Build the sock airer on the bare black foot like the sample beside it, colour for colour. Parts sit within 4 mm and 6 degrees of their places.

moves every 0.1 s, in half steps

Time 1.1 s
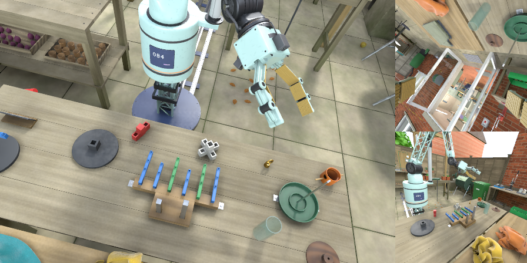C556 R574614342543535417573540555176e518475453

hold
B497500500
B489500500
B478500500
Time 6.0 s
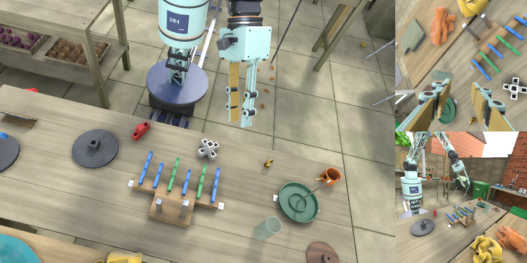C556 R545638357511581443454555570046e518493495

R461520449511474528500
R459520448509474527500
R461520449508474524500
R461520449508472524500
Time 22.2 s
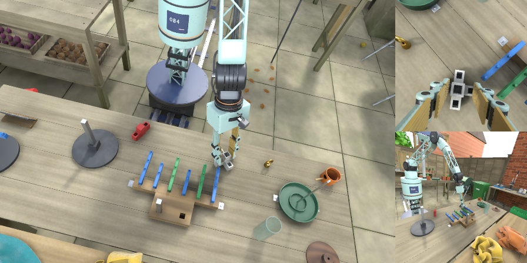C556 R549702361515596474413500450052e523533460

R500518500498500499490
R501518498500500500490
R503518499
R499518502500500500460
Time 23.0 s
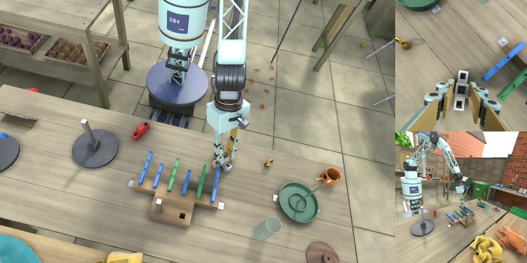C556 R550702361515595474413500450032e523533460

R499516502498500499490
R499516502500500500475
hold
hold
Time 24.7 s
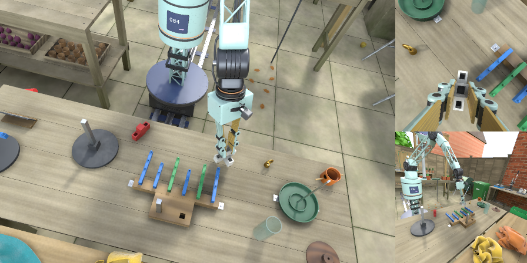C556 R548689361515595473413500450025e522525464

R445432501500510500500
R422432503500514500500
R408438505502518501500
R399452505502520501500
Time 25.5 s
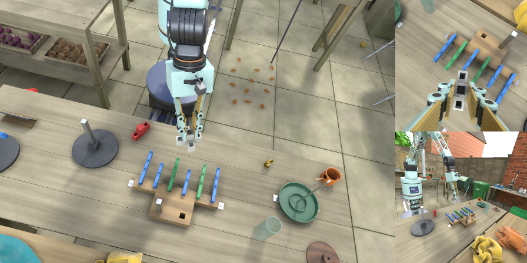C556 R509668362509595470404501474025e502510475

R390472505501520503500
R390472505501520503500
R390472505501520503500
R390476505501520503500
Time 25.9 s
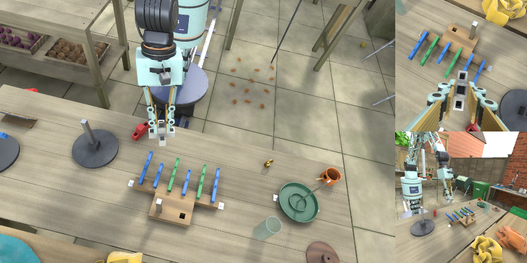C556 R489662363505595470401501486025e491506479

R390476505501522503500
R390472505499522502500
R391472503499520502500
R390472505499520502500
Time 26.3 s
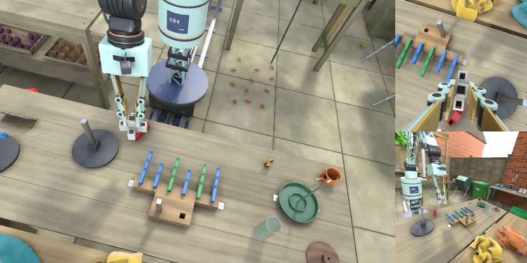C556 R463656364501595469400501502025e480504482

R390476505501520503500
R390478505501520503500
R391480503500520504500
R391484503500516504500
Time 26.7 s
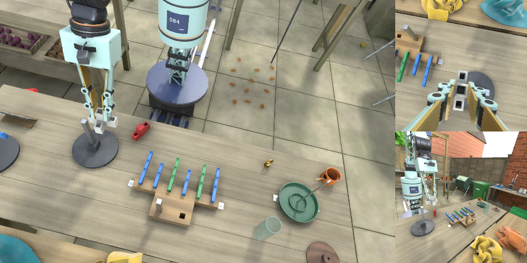C556 R441652364496595470401501516025e470504484

R397490504498512504500
R422504503499506502500
R452518502
R479520501
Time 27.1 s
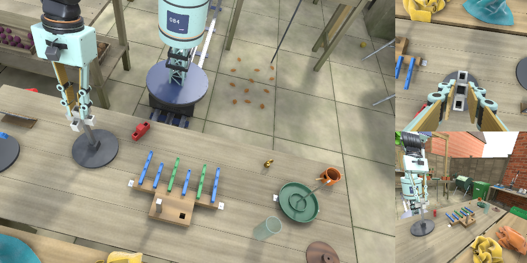C556 R426653365495595470402501520025e462507484

R495516502
R502508501
hold
hold
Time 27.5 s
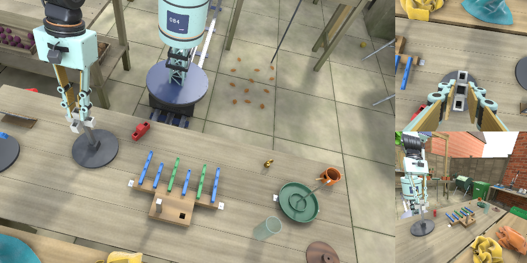C556 R426655365494595470402500520025e462508483

hold
hold
R501498503
R502496505
R503494508
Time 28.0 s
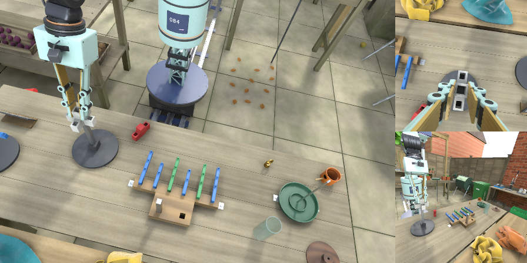C556 R426654366494595470402500520025e462507484

R502496505503500499500
R503502504
R502508501
R500510500
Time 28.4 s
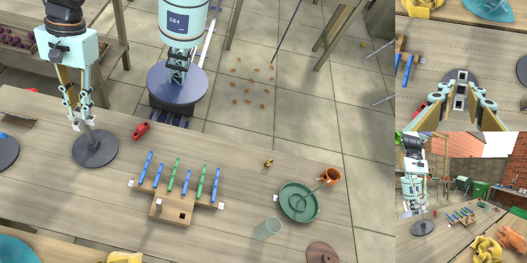C556 R427655366494596471402500520025e462507483

R498510499
R500510500
R500510500
R500508500
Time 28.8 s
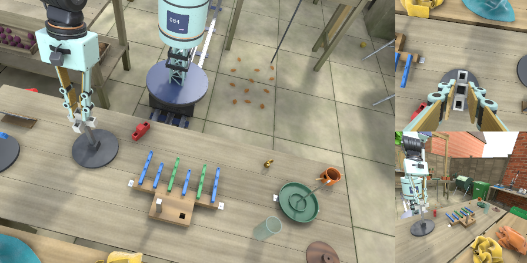C556 R426657366494595471402500520025e461508483

R500510500
R500510500
R499510502
R499510502
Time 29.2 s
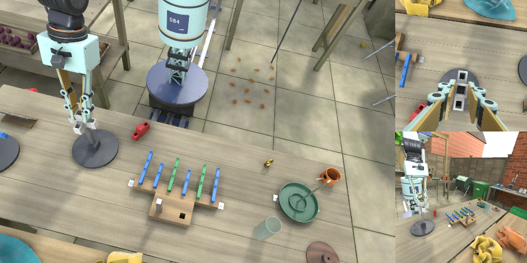C556 R426659366494596471402500520025e461509482

R500510500
R500510500
R500510500
R502510501
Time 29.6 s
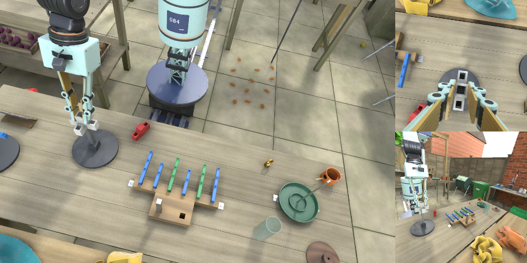C556 R426661366494595471402500520025e461510481

R502508501
R500506500
hold
hold
hold
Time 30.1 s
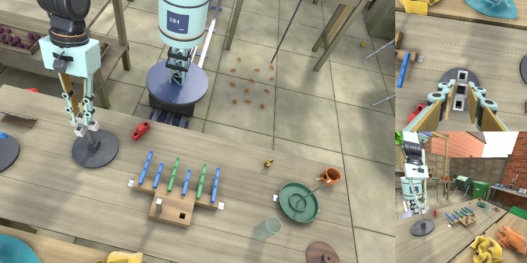C556 R426662366494595471402500520025e461511480

hold
hold
hold
R502502501
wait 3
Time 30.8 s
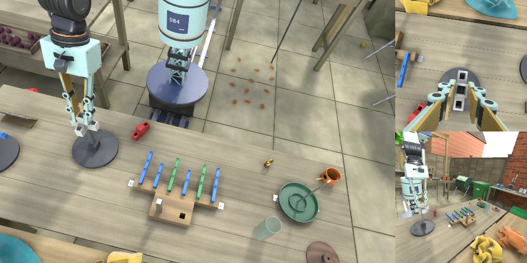C556 R426662367494595471402500520025e461510481

hold
R498502499500502500500
R497502501
hold
hold
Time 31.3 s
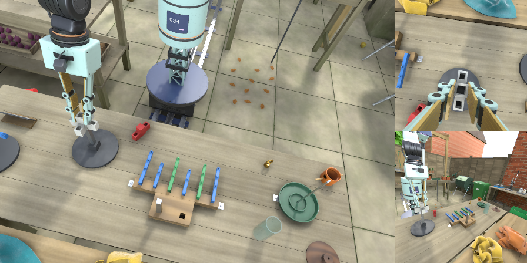C556 R426662367494595471402500520025e461510481

hold
R500502500500500500500
hold
R500502500498498499500
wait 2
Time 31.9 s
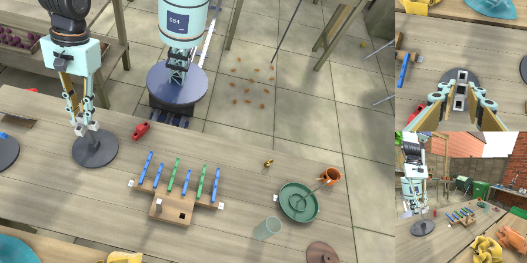C556 R426662367494595470402500520025e460510481

hold
R500502500
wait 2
R498504499
hold
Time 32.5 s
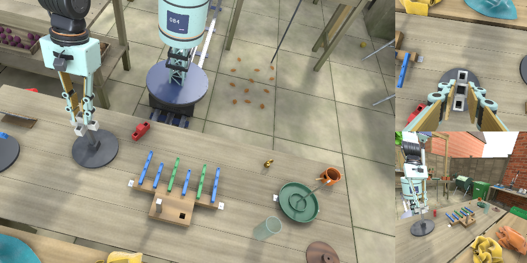C556 R426662367494595470402501520025e460510481

hold
hold
R500500500
hold
hold
hold
R500500500
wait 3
R500500500500500500521
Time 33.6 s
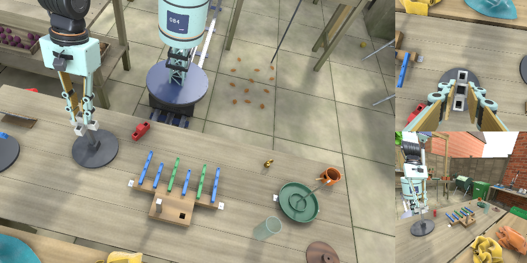C556 R426662367494595470402501520025e460510481

hold
hold
hold
hold
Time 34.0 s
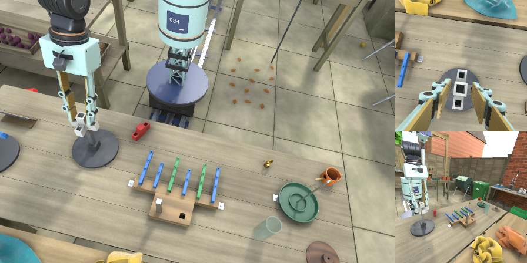C556 R426662367494595470402501520046e460510481

hold
hold
R501490503
R503474508
R519454507
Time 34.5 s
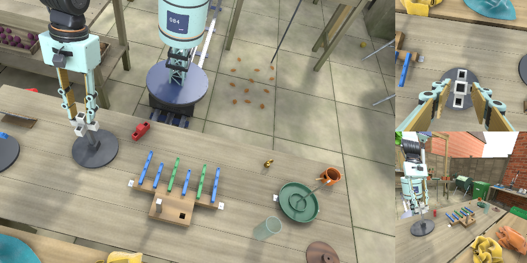C556 R426659368494595469402501520046e461508483

R544442502
R573452488
R594474474502502501497
R606500460
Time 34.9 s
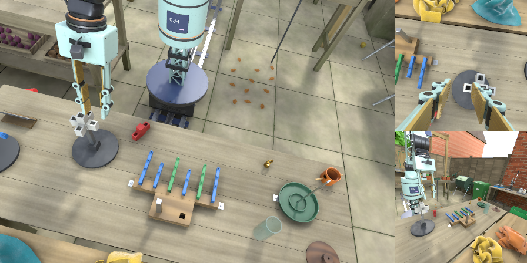C556 R440651366494595469402500520046e469503485

R609512454500500500494
R607514453
R607516453498498499497
R605522452496500500500
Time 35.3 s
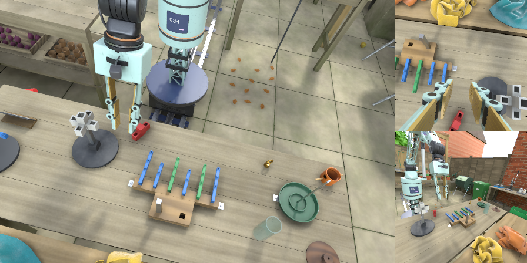C556 R465654355493595470402500520037e482507479

R603528451496500500496
R602534453
R598542453
R591558454496500498500
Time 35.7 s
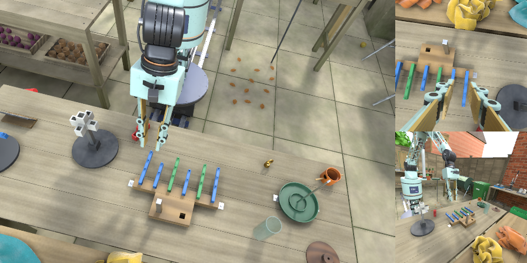C556 R486662345493595469402499521033e493515471

R582568454
R568582458
R555594463496498500497
R538598470
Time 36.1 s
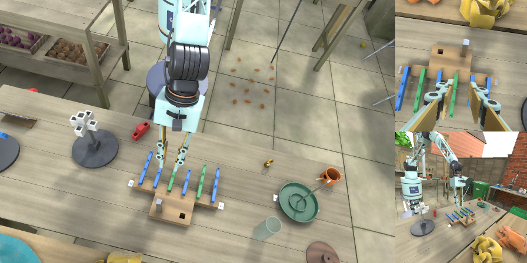C556 R498676338492595469402499521033e502528461

R522592478
R506570488
R499548493
R496524498496500498500
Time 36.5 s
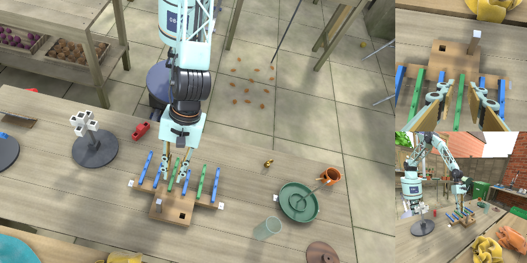C556 R501692335492594468402499520030e504539454

R496508498
hold
hold
R498504499
R498518495
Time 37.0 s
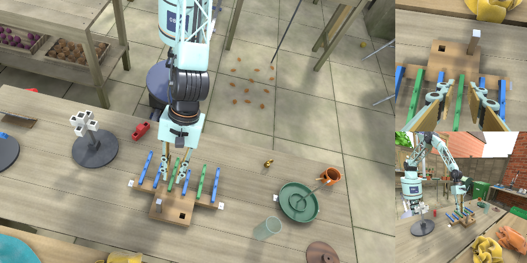C556 R501693334493594467402500520030e504539454

R496536489
R497546485
R497544485
R497530487
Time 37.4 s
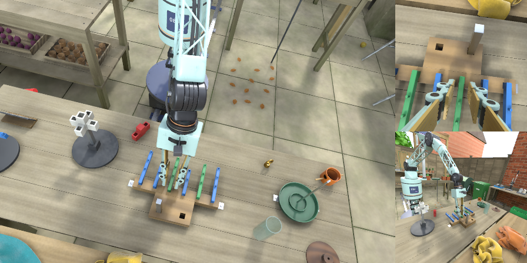C556 R500701332493594467402500520030e503546450

R498518495
hold
R500506500500500500470
hold
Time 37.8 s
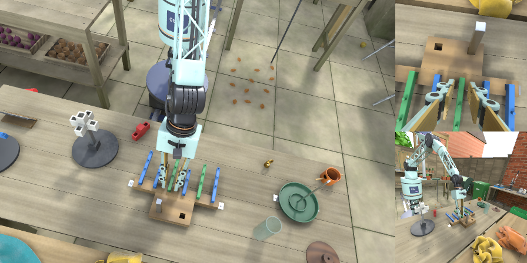C556 R500703331493594467402500520030e503547449

hold
hold
hold
hold
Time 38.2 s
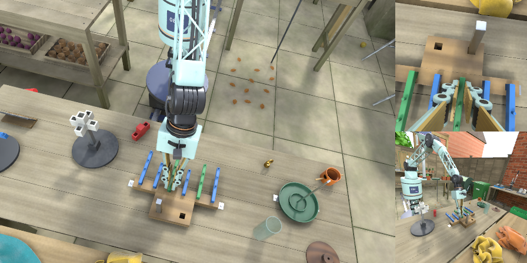C556 R500703331493594467402500520011e503548449

hold
hold
R498492499
R498476499
R501456498
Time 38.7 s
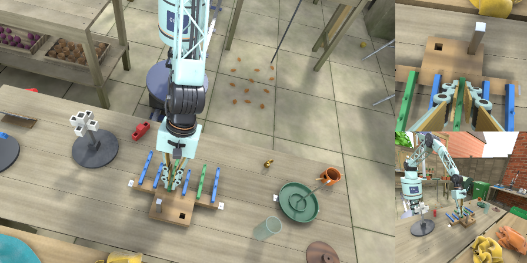C556 R500702331494594467402500520011e503547450

R498438499
R501434498
R500444500
R500462500
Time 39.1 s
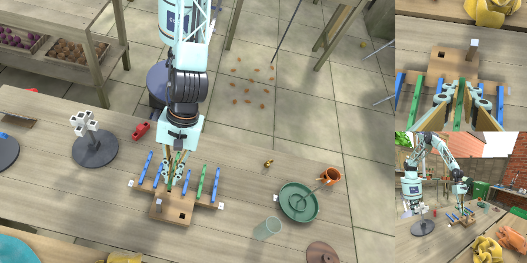C556 R500689331493594467402500520011e503539454

R500484500
hold
hold
hold
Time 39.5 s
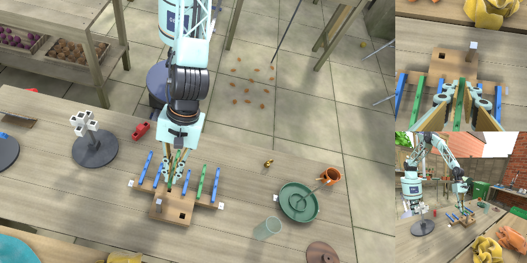C556 R500687331493594467402500520011e503538454

R487490509
R470478519
R449462535
R434452545
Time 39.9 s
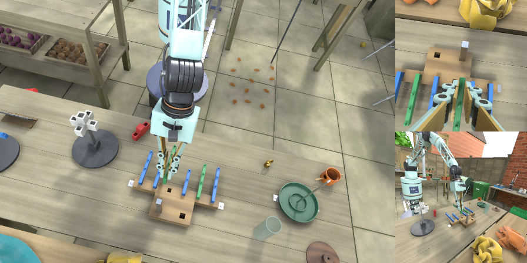C556 R495683334493594466402500520011e500533458

R424446553
R421440554
R418442555504500500500
R418442555
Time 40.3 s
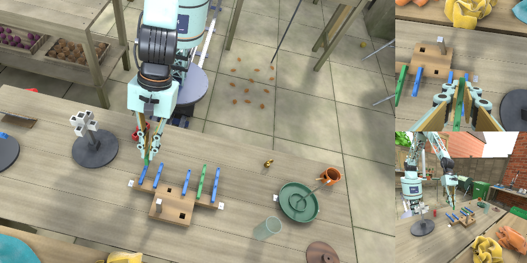C556 R479671345493594465402501520011e490519467

R418442555504500500500
R418440555
R418442555
R418444555504500500500
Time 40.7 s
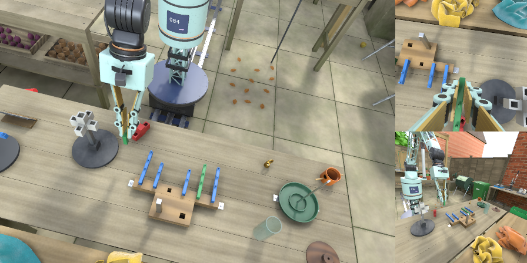C556 R464661355494594466402501520011e481508478

R418446555
R416448556
R412454558504502500500
R412466558
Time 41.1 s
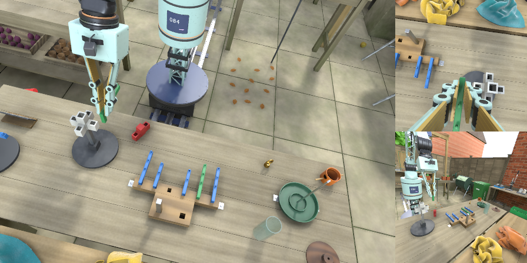C556 R444648368494594467402501520011e472499489

R416494556
R428522549504500502500
R453542530
R480544512
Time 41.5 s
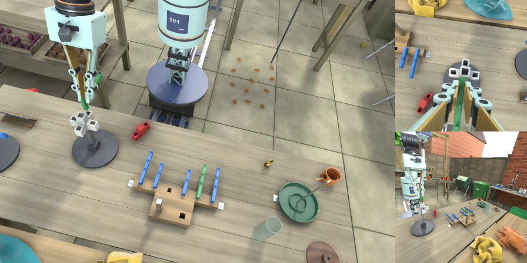C556 R430650378495595468402501520011e464498493

R497534501
R503518499
R502506501
hold
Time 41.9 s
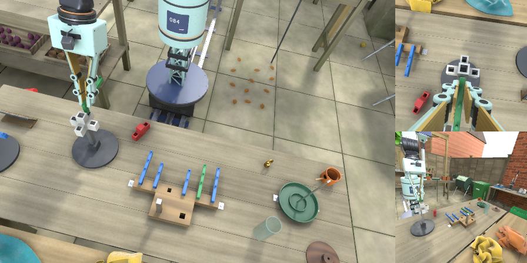C556 R429656378493595469402500520011e463500491

hold
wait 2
R500500500499500502500
R499500502501500503500
R499500502501500503500
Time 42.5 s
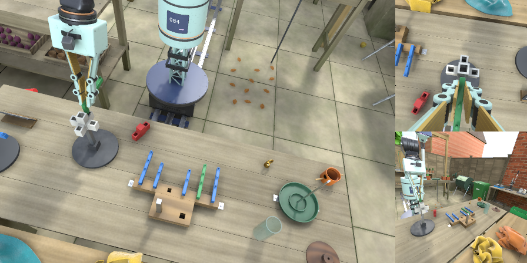C556 R429656379493595469402499520011e464500491

R500502500501500503500
R500506500
R500510500
R500512500
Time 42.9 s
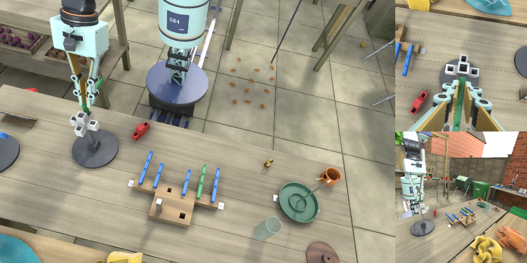C556 R429657379492595469402498520011e464500490

R502512501
R499510502
R499510502
R500510500
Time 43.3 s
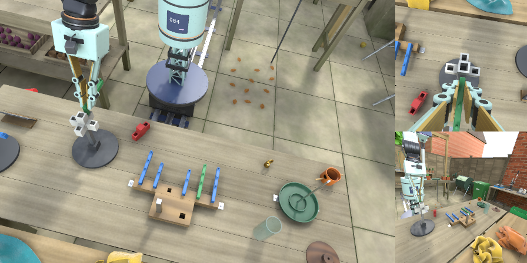C556 R429659379492595469402498520011e463501489

R500512500
R500510500
R500510500
R500510500
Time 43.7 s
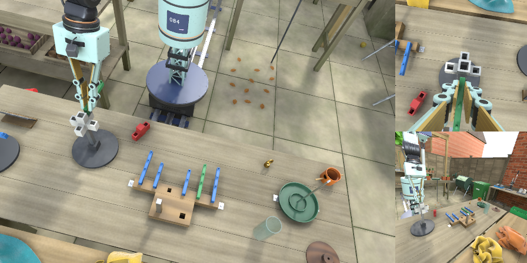C556 R429661379492595469402498520011e463502488

R500512500
R500512500
R500508500
R500504500
